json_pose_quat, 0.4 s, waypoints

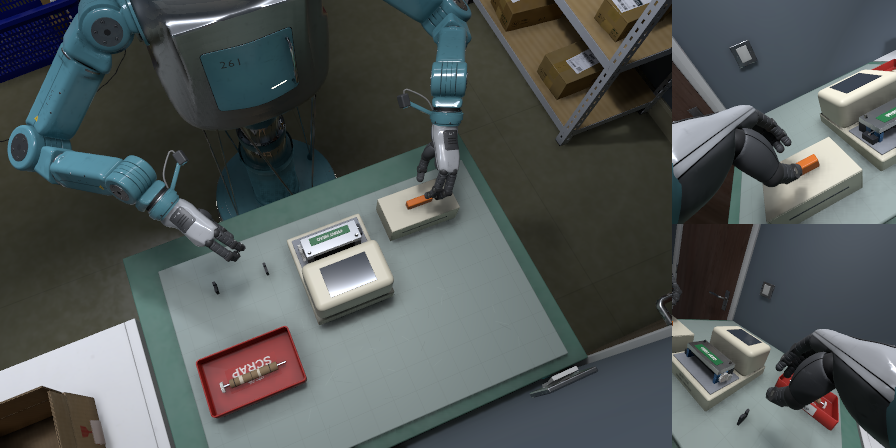R 479 -165 175, 23 46 -86, 90 24 37, 28, tips 15 25 125, 21 68 126, 4 68 125. L 493 255 137, 14 -37 -92, -99 0 -15, 31, tips 15 -24 124, 21 -70 125, 4 -70 125. Base. Camera 903 -104 1187, -35 13 -93, 37 93 -1
{"right": {"position": [0.479, -0.165, 0.175], "rotation": [0.038, -0.556, -0.787, -0.264], "gripper": 0.028, "thumb": [0.015, 0.025, 0.125], "index": [0.021, 0.068, 0.126], "middle": [0.004, 0.068, 0.125]}, "left": {"position": [0.493, 0.255, 0.137], "rotation": [0.079, 0.683, -0.702, 0.187], "gripper": 0.031, "thumb": [0.015, -0.024, 0.124], "index": [0.021, -0.070, 0.125], "middle": [0.004, -0.070, 0.125]}, "base": [0.000, 0.000, 0.000]}

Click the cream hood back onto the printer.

{"left": {"position": [0.500, 0.245, 0.092], "rotation": [0.079, 0.680, -0.705, 0.187], "middle": [0.004, -0.069, 0.125]}}
